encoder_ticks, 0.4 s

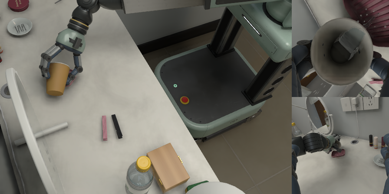R joints 35 85 51 86 -81 7, 604 -261 995, 69 72 -8, 70 -69 -19, 126, tips 0 -75 146, 12 74 147, -12 74 147. L joints -23 80 220 -56 -60 44, 791 49 808, 65 51 -56, -73 22 -65, 54, tips 0 38 145, 12 -34 146, -12 -33 147. Torso joints 546. Camera 844 599 1566, -30 -42 -85, -89 45 9
2442,3016,51,3028,1131,2126,126,0,-75,146,12,74,147,-12,74,147,1788,2959,220,1406,1363,2543,54,0,38,145,12,-34,146,-12,-33,147,546

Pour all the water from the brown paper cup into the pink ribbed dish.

2442,3016,51,3028,1131,2126,126,0,-75,146,12,74,147,-12,74,147,1783,2950,219,1372,1368,2555,39,0,33,146,12,-31,146,-12,-30,147,546
